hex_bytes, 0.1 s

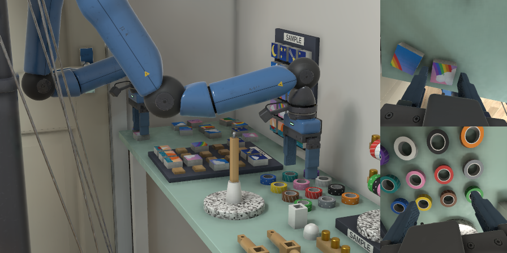R 254 491 1424, 0 100 0, 32 0 -95, 94. L -163 534 1941, 0 100 0, 38 0 -92, 54. Base. Camera 568, 0 26 96, 100 1 0

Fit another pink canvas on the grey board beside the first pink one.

8008008008008008000008028008368008008006CB800800800
